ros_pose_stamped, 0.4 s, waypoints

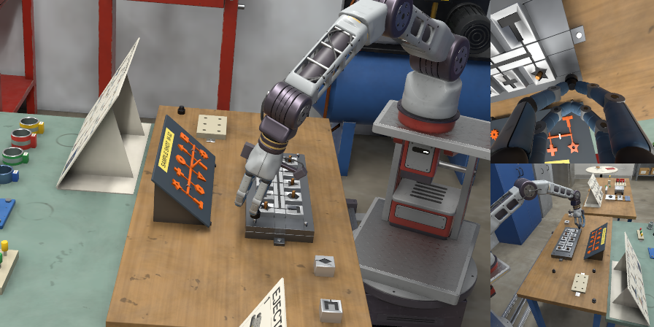R 1006 -252 76, 4 -24 -97, 99 13 0, 8, tips 18 -12 146, 18 12 146, -18 3 146, -18 -7 146. Base. Camera 2455 261 967, -83 -30 -46, -38 92 8
pose: {position: {x: 1.0057, y: -0.2521, z: 0.0759}, orientation: {x: 0.656, y: 0.744, z: -0.080, w: 0.094}}
gripper: {position: 0.0075}
thumb: {thumb_x: 0.0180, thumb_y: -0.0118, thumb_z: 0.1460}
index: {index_x: 0.0184, index_y: 0.0117, index_z: 0.1464}
middle: {middle_x: -0.0184, middle_y: 0.0028, middle_z: 0.1460}
ring: {ring_x: -0.0184, ring_y: -0.0069, ring_z: 0.1457}
base: {forward: 0.0000, left: 0.0000, turn_left: 0.000}

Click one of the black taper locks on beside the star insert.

pose: {position: {x: 1.0052, y: -0.2519, z: 0.0663}, orientation: {x: 0.654, y: 0.746, z: -0.069, w: 0.106}}
gripper: {position: 0.0000}
thumb: {thumb_x: 0.0181, thumb_y: 0.0092, thumb_z: 0.1350}
index: {index_x: 0.0184, index_y: -0.0203, index_z: 0.1274}
middle: {middle_x: -0.0184, middle_y: -0.0271, middle_z: 0.1260}
ring: {ring_x: -0.0184, ring_y: 0.0221, ring_z: 0.1277}
base: {forward: -0.0002, left: -0.0002, turn_left: 0.001}
